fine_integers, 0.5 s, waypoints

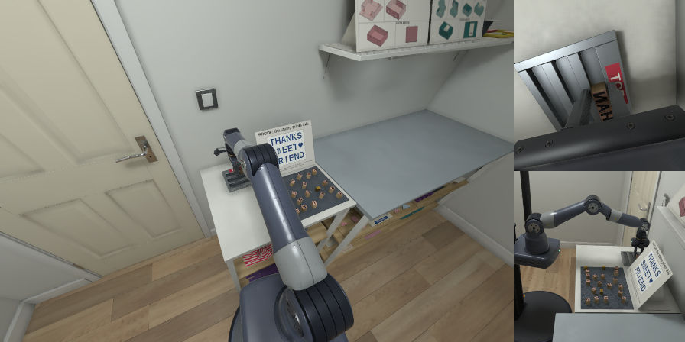R 703 147 38, 1 0 -100, 97 23 1, 29. Base. Camera 23 141 702, 70 -11 -70, -16 -99 0
70319,14723,3798,19449,24632,126,2875,0,0,0

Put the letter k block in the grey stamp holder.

68257,11947,7324,19559,24551,75,3375,14,-1,-1
